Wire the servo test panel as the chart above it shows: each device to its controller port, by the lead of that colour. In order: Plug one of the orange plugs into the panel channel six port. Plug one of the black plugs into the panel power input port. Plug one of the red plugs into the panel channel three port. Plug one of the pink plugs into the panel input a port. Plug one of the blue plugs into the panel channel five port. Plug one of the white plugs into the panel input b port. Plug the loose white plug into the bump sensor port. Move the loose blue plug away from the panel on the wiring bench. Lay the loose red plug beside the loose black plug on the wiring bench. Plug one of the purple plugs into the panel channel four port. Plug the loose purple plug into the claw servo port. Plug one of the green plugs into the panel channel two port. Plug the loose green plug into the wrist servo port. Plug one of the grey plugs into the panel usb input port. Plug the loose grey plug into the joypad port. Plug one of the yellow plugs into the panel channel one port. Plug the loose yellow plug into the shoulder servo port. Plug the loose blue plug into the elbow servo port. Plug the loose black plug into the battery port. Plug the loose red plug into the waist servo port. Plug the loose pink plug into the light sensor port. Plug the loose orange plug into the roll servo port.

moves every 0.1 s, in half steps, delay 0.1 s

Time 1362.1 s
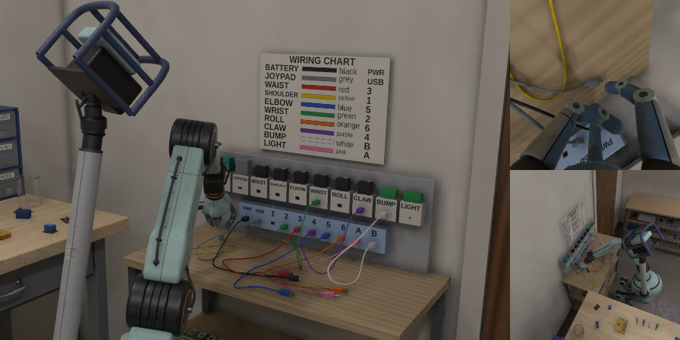C513 R474655710505585552507447585038t500528602i523513646m478513646e466568598

hold
R497500500
hold
R500500500
hold
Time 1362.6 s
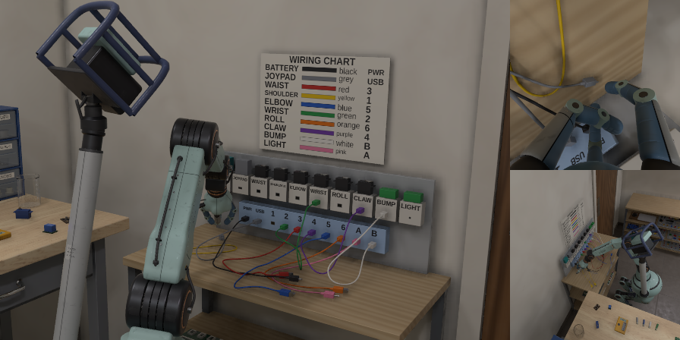C513 R473653711500585553500447585038t500528602i523513646m478513646e467568598

hold
hold
R499506504497512500500
R499510510497524500500
R500514516497534500500
R501518517496540502500
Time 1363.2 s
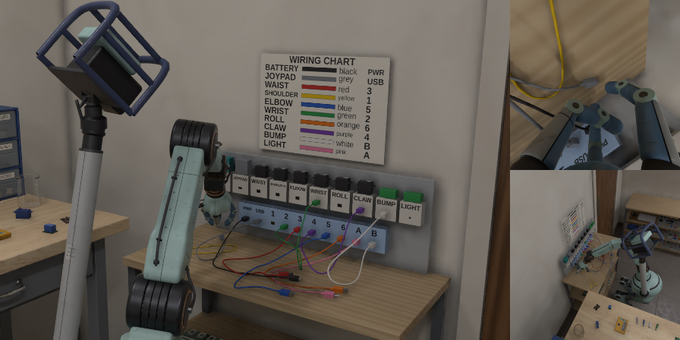C513 R473655712506586551511449585038t500529602i523513646m478513646e465570601

R500522518494542500500
R501522517496540499500
R501526511497526500500
R499530504500512500500
R497530500
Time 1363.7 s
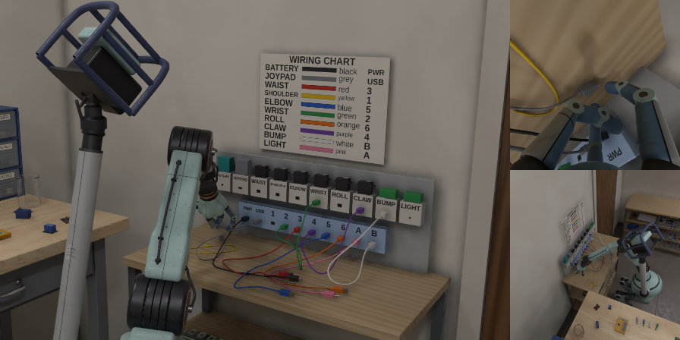C513 R474661716521588543538452579038t500529602i523513646m478513646e463575609

R494526498500498500500
R490518494500492500500
R484508488500488500500
R479500487500486500500
R479500487500486500500m499500500
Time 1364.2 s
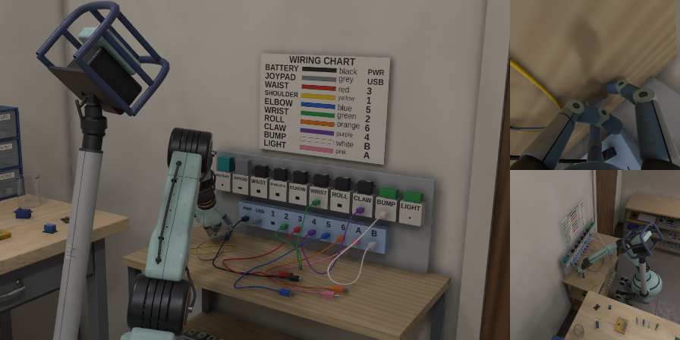C513 R471666714519588544533452581038t500528602i522513646m478513646e463575608

R481500489500484500500
R479500490499484502500
R478500489499486502500
R481496489500486500500
R489488491500480500500
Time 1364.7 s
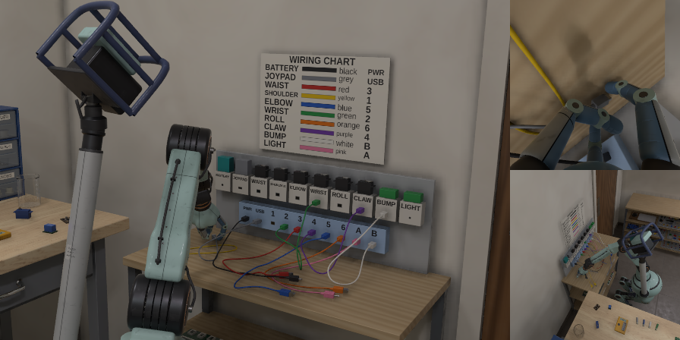C513 R465666711512588546521452585038t500528602i523513646m477513647e462572604

R500478494502474501500
R508468494502470501500
R513464490500464500500
R515468489500460500500
R515470489502458501500
